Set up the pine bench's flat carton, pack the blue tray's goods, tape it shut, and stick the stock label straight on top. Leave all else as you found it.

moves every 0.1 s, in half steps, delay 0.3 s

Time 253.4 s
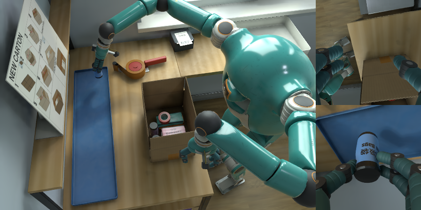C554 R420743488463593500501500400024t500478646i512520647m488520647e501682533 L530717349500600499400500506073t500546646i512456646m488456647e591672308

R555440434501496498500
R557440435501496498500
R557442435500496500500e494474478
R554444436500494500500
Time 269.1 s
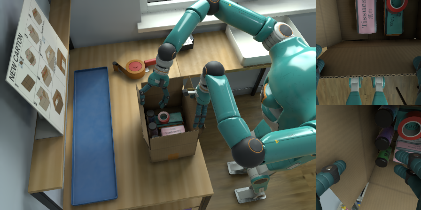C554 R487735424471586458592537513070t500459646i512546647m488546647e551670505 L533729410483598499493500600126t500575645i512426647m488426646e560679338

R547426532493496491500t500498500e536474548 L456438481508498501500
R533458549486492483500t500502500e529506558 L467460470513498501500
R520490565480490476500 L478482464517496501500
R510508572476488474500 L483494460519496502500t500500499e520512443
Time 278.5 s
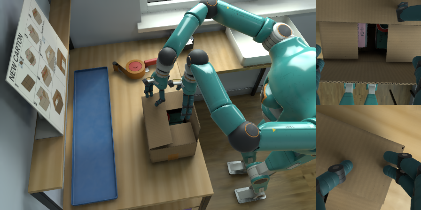C554 R487744435474595484446499584044t500469645i512530647m488529646e549674504 L521720415483599498486500599126t500575646i512426647m488426647e558676348

L572522510495500531500e507480499
L558532512495500531500e502482510
Rt500499500m500502500 L535554509497500523500
L514568504498500514500
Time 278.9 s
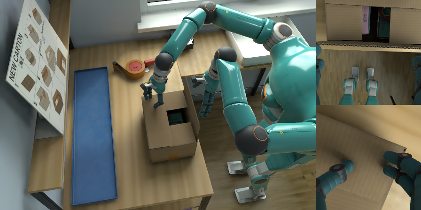C554 R486747435476596490447495585042t500470646i512530647m488529647e547676497 L539718415469595496486500599126t500575646i512426647m488426647e561671343

L502546501499500508500
Rm500502501
L496502500
Rt500499501
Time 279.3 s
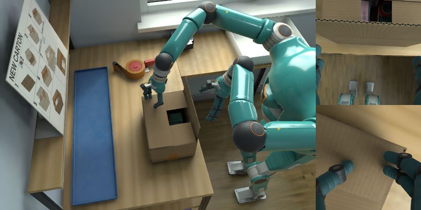C554 R486747435476597490447495585043t500470645i512530647m488529646e547676497 L545730417453588494486499599126t500575646i512426647m488426647e559673346

Rm500503501
hold
R495520502m500503502 L496502498
L494504498
Rt500498502 L494502499
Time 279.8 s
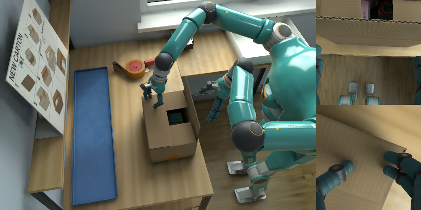C554 R486747435476596490447495585043t500470645i512530647m488529646e546676497 L545730417453588494486500599126t500575646i512426647m488426647e559673346

Rm500504502
R495520502503500499500
Rt500498501
L484500497
Rm500505501 L461496494
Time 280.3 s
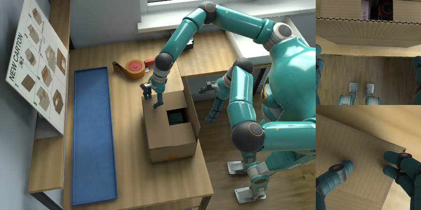C554 R486747435476596490447495585043t500470646i512530647m488529647e547676497 L545730416453588494486500599126t500575646i512426647m488426647e559673346

Rt500498501 L445496491501500498500
L441498490500500496500
L440504492500500496500
Rt500497501m500505501 L436510492500500496500
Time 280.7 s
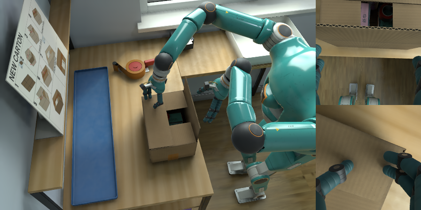C554 R486747435476597490447495584043t500469646i512530647m488529647e546676497 L541730416453588494486500599126t500575646i512426647m488426647e559673345

Rm500505501 L432524490501502494500i500502501
L430544491501502492500i500505502
L434568491502500490500i500506502
Rt500496500 L445592491504500486500t500499500i500506502
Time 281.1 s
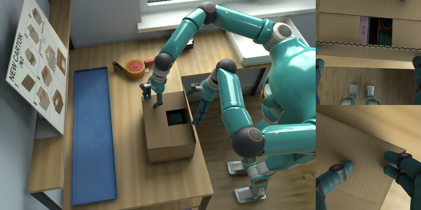C554 R485747435475596490447495585043t500470646i512530647m488530647e546676497 L529730414457590493485500599126t500575646i512422645m488426647e559676343

L464584493501500487500i500506502
L484548497
Rm500504501 Li500501500
L499510497502502501500i500498499
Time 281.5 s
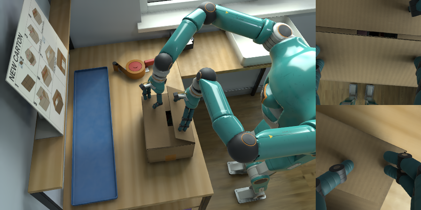C554 R485747435475596490447495585043t500469645i512530647m488530647e546676497 L515744412465594496486499599126t500576645i512426646m488425647e557687344

Lm500503501
hold
Lm500503501
R501500507 L500492496i500499500m500503501
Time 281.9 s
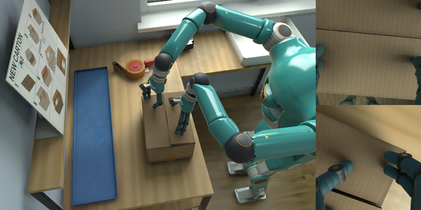C554 R485747435475596491447494585044t500469645i512530647m488530646e546676497 L515747412467594494486501599126t500575646i512428647m488424646e557687344

R501468513t500496502 L502462490
R497432516t500498501 L506438485m500503501
R498416514m500498500e515458506 L511428485e513458480
R498416514t500501500m500497499 L513428486m500499500e513456484
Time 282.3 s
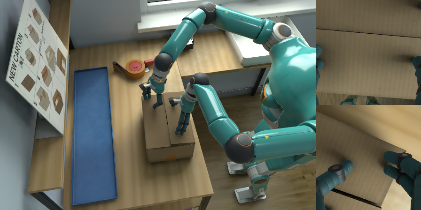C554 R485746436476597491447494585047t500467645i512530647m488533647e547675498 L515745412467594494486501599126t500575645i512426646m488426646e557686343

R496416514t500502500 L510428487e514456489
R498438510t500503499m500498499 L507448490e511470490
R498468506 L502472494e505484498
hold
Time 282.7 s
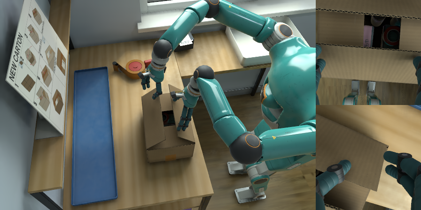C554 R485728439476597491447494585047t500466646i512530647m488532647e550667499 L517729409466594496486500599126t500575645i512426647m488427647e560676339

hold
hold
hold
L502502501
